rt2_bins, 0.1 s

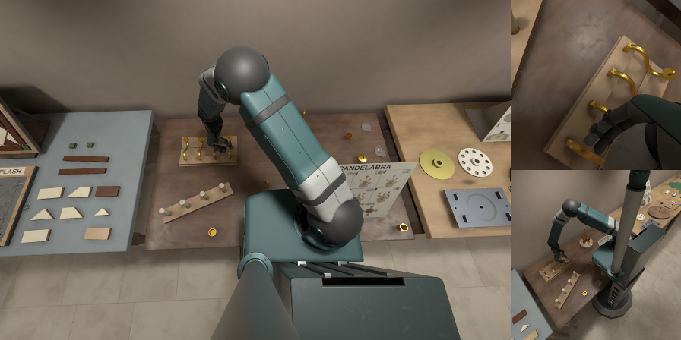R 413 300 101, -7 -60 -80, 9 79 -60, 30, tips 15 24 124, 23 69 125, 7 70 126. Base. Head 0 69. Camera -4 173 898, 36 0 -93, 0 -100 0

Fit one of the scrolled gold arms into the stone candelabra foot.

0 128 128 122 128 128 128 173 128 128 128 128 128 128 128 128 128 128 128 128 128 128
